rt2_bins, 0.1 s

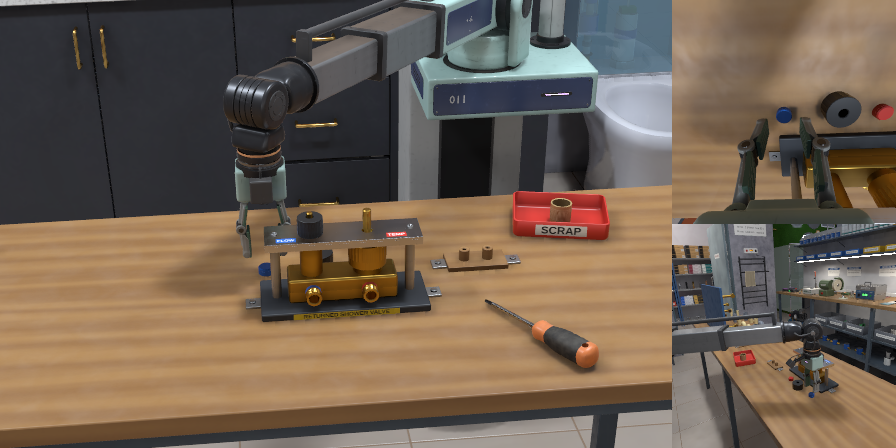R 741 -472 48, 0 0 -100, 0 100 0, 40. Base. Camera 2130 -461 798, -89 6 -46, 8 100 -2

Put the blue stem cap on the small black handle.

0 128 128 122 128 128 128 148 128 128 128
